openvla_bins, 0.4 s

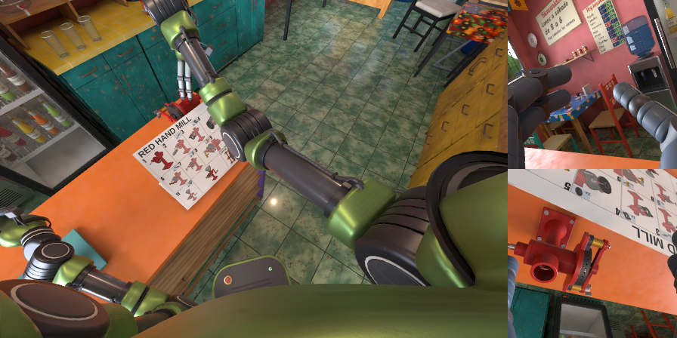R -206 -294 671, -6 59 80, -12 80 -59, 126, tips 0 -75 146, 12 74 147, -12 74 147. L -706 132 493, -95 -26 -20, -4 -52 86, 36, tips 0 27 145, 12 -26 146, -12 -26 147. Base. Camera 782, 0 -50 -86

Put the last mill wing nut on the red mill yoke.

128 128 128 128 128 128 255 128 128 128 128 128 128 128 128 128 99 199 119 189 159 62 73 128 128 128 128 128 128 128 128 128 128 128 128
